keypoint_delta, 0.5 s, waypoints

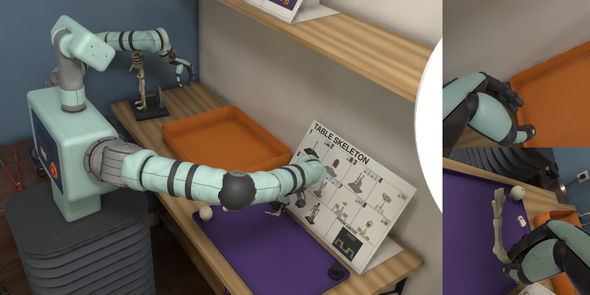R 196 946 1038, 18 98 10, -87 11 48, 5, tips 13 31 104, 17 49 106, 4 49 104. L -121 790 1554, 12 95 -28, -70 -12 -70, 28, tips 13 -19 104, 17 -59 105, 4 -59 105. Base. Camera 1059, 1 57 82, 100 -2 0

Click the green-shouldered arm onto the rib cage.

R380471596536478547542486524t502514495i499490496m500497499 L485546455560457443547473460t500500500i500499500m500500500 B500500500
